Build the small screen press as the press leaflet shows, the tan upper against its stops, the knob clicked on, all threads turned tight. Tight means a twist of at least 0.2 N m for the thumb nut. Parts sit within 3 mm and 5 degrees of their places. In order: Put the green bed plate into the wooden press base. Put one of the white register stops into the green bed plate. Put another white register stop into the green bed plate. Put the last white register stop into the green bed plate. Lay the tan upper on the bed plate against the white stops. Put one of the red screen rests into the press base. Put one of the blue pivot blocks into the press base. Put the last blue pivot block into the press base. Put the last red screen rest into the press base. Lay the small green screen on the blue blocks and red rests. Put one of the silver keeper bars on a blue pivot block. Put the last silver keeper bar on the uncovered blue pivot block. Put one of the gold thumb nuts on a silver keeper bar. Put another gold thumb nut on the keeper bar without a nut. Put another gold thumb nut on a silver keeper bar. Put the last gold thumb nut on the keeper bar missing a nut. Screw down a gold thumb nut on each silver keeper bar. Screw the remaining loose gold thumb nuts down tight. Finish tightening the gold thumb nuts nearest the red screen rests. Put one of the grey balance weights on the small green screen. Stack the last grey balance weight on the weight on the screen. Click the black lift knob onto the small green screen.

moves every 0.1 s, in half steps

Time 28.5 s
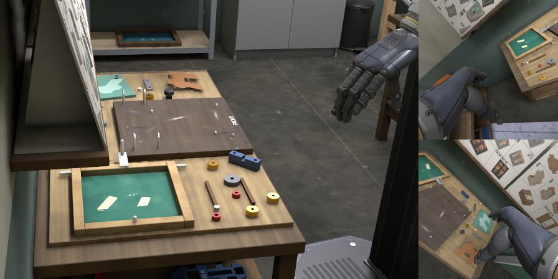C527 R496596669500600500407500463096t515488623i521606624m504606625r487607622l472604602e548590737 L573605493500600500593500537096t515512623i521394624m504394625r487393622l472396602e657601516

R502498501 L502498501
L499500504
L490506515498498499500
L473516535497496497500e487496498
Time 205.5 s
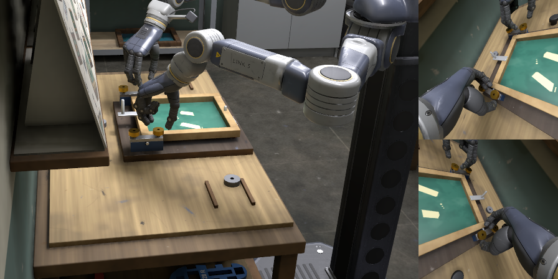C527 R466656640500600501444501417036t515521624i524572625m507573625r490541566l479539559e516609731 L480656576500600500592500461036t515478624i524428626m507427625r490460566l478461559e562608512

R502502499498426501500 L501500502500430500500
R502500499500430500500e485526477 L501500502500430500500e468472518
R502500501500442500500 L502498501500428500500
R502500501500454500500 L502498501500426500500
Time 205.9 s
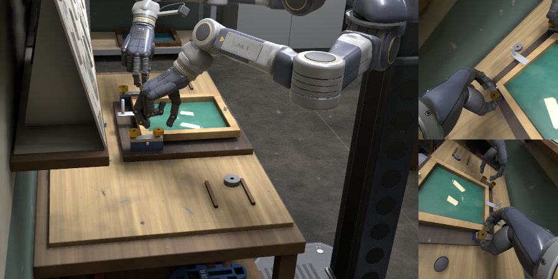C527 R466656640500600500488500401036t515521624i524572625m506573625r490541566l479539559e514615727 L480656576500600500599500514036t515478624i524428626m507427625r490460566l479461559e555602516

R502500499500466500500 L502500501500424500500e443486541
R502500499501478502500 L502500499500424500500
R502500501501490502500 L502500499500424500500
R502498501 L502500501500424500500e442502558
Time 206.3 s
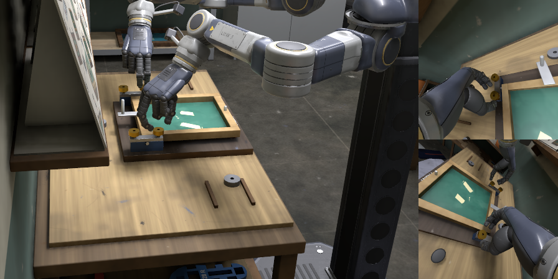C527 R466656640500600500503500400036t515521624i524572625m506573625r490541566l479539559e512617724 L480656576500600500576500566036t515478624i524428626m507427625r490460566l479461559e543601525

R502498499500500500500 L502500501499424498500
L502500501499426498500e453490560
L502502501499432498500e462464557
L502500499500436500500e470452555
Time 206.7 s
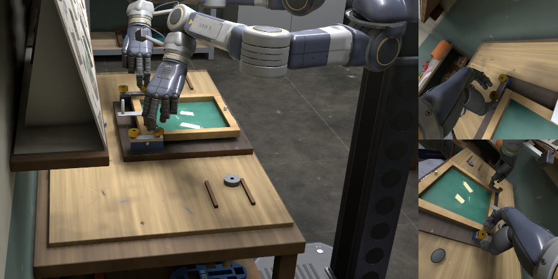C527 R466656640500600500503500400036t515521624i524572625m506573625r490541566l479539559e512617723 L480656576500600500531500595036t515478624i524428626m507427625r490460566l479461559e533598537

L504498499500444500500e478456548
L502498499500456500500e483464542
L502498499500468500500e489474532
L502498499500480500500e493484521
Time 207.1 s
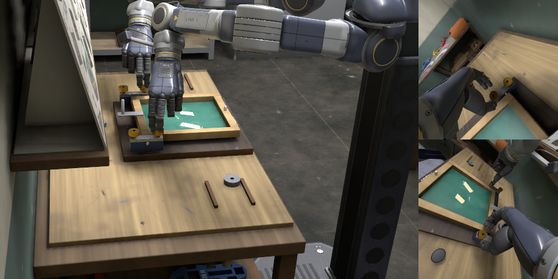C527 R466656640500600500503500400036t515521624i524572625m506573625r490541566l479539559e512617723 L479656576500600500500500600036t515478624i524428626m507427625r490460566l479461559e530589546

L504500499500490500500
hold
hold
L502498499
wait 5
R504498499
hold
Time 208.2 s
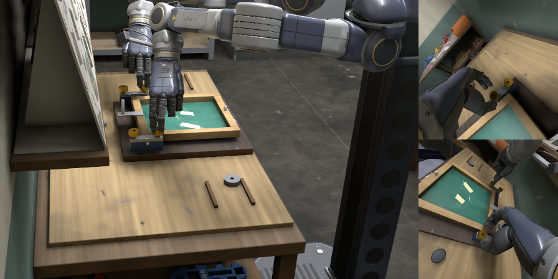C527 R466656640500600500503500400036t515521624i524572625m506573625r490541566l479539559e512617723 L480656576500600500498500600036t515478624i524428626m507427625r490460566l479461559e529589547

hold
R504510499 L502510501e499498504
R504520499 L504520501e496496509
R504520499 L504520501500498500500e498498507
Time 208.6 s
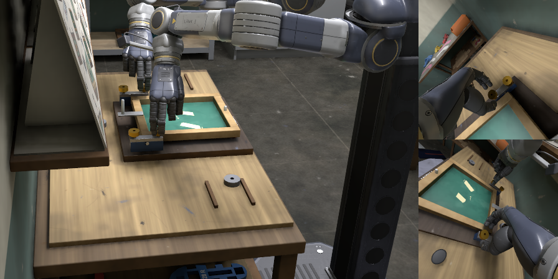C527 R466659640500600500503500400036t515521624i524572625m506573625r490541566l479539559e512618724 L480659576500600500498500600036t515478624i524428626m507427625r490460566l479461559e529588548

R502516499 L502514499e498498507
L502508499e499498504
R502502499
hold
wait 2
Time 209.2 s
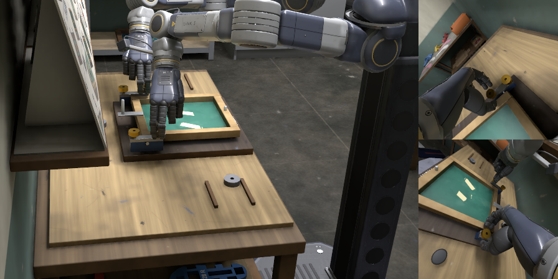C527 R466661640500600500503500400036t515521624i524572625m506573625r490541566l479539559e512620724 L480661576500600500497500600036t515478624i524428626m507427625r490460566l479461559e529588549

R502498499499500498500 L503500489502500501500
L504502478
L516500477
L527500478
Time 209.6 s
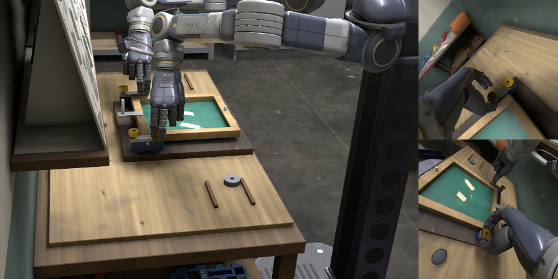C527 R466661640501600500503500400036t515521624i524572625m506573625r490541566l479539559e512620723 L481661573500600501497499600039t516482625i524428626m507427625r490460566l479461559e531587545

R504500491 L523500471
R507500481e491490490 L508500462t499494500
R516498477e494492493 L489500464t500493500
R525498478 L474500474t503492500
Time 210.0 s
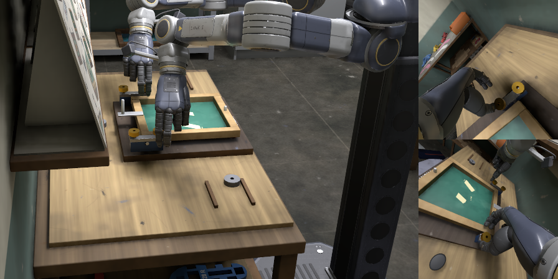C527 R467661638500600500503500400039t513518625i524572625m506573625r490541566l479539559e512618723 L483661567500600501498499600039t510482624i524428626m507427625r490460566l479461559e533587541

R521500471t502504500 L467500493t506493500
R508498464t502507500 L466500512t509497500
R490498465t500508499 L479500527t508502500e480506533
R472500477t498509499 L494502537t506506501e486500529
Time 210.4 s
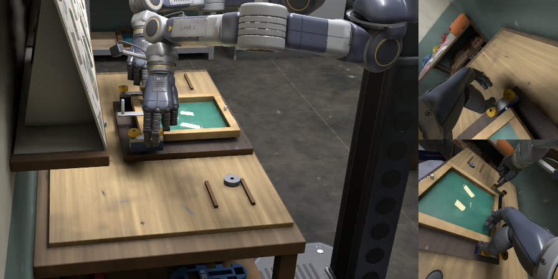C527 R469661631501600500503500400038t520519625i524572625m506573625r490541566l479539559e509619719 L477661568500600501497499600027t516470623i524428626m507427625r490460566l479461559e531588545

R465498495 L514502535t502509501
R467498516t493502500 L529500529500502500500t499511502
R480500531t494498500 L539500512t494512502
R497500538t495494501 L542500494t493511501
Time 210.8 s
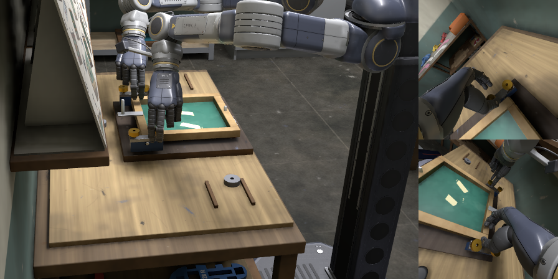C527 R463661632501600500503500400027t515530623i524572625m506573625r490541566l479539559e508619717 L480661573499600501497499600038t526480625i524428626m507427625r490460566l479461559e531587545

R516500535t497491501e516500527 L530500475t491504500
R532498524t500489501 L512500463t490497500
R539498505t505491501 L492500465t491491499
R535500486t508496501 L477500471t495486499
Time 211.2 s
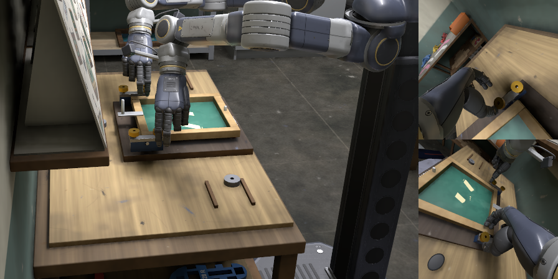C527 R467661638500600500503500400039t508518624i524572625m506573625r490541566l479539559e512619723 L483661568500600501498499600049t510491624i524428626m507427625r490460566l479461559e533587541

R523500471t508500501 L467500487t501485499
R508500462t506504500 L464500504t508485500
R488500466t503505500 L474500524t511490500e480506533
R471500479t500505500 L487500535t513496501e482502532
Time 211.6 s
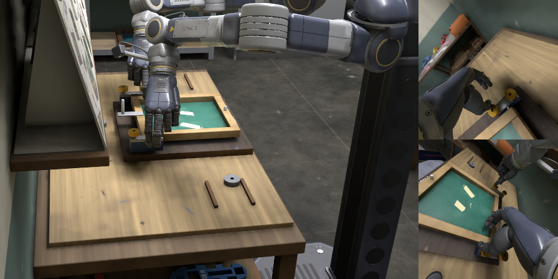C527 R469661630501600500503500400040t520517625i524572625m506573625r490541566l479539559e509619719 L478661567500600500498500600025t506468621i524428626m507427625r490460566l479461559e531588544

R465500500t496505500 L509500539t511505502e491498519
R468500520t494502500 L526500532t510513504
R480500533t493498500 L535500519t508520506
R497500540t494494500 L537500506t503526506
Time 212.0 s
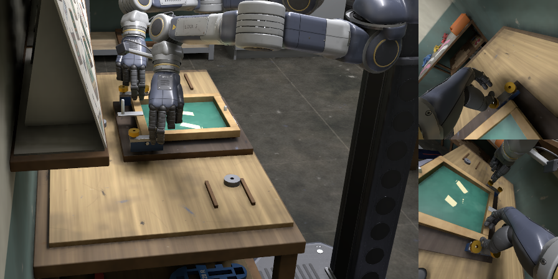C527 R463661631501600500503500400029t516528624i524572625m506573625r490541566l479539559e508619717 L480661570499600500497500600015t523458619i524428626m507427625r490460566l479461559e531587545

R516500541t496492501e514498525 L527502492t497530506
R530500533t500489501 L512504484t495532505
R537502512t505490502 L496506485t493531503
R539500491t509494501 L481506491t492528502
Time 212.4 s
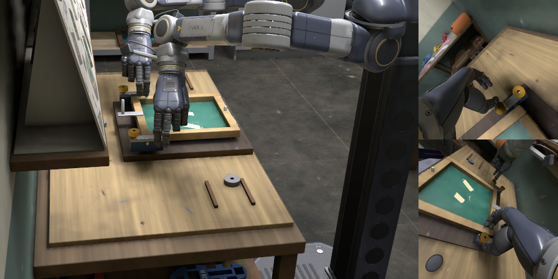C527 R467661637500600500503500400040t508517624i524572625m506573625r490541566l479539559e512619722 L482660566499600500497500600032t523475624i524428626m507427625r490460566l479461559e534586540

R526500474t509500501 L470508505t491525500
R509500466t507504500 L469508522t493521500
R487500470t503506500 L480508537t496520499e478506538
R472500481t500508499 L496506549t499521500e481504535
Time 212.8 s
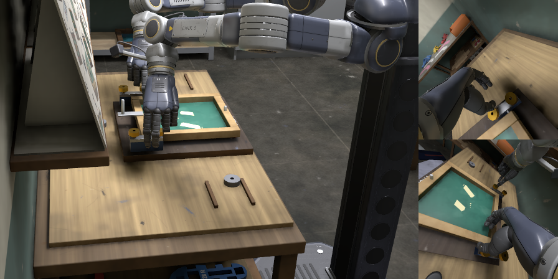C527 R469661630501600500503500400041t521516625i524572625m506573625r490541566l479539559e510619719 L477660566499600500497500600033t513476624i524428626m507427625r490460566l479461559e531587544

R467500501t496507499 L515506552t500524500
R468500520t494504499 L531506543
R479498535t492499500e502494506 L522498527t497500500
R495500539t491492501 L508496521t501485501
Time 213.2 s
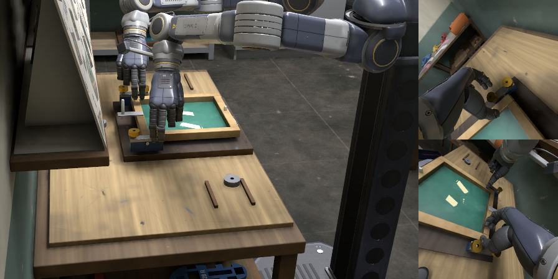C527 R463661632501600499503499400025t518532622i524572625m506573625r490541566l479539559e508618717 L480661574500600501498499600055t513498624i524428626m507427625r490460566l479461559e530588547

R513504538t494488502 L502498514t502482500
R527504534t498484503 Lt502486500
R523502531t503483503
R517500524t507487503
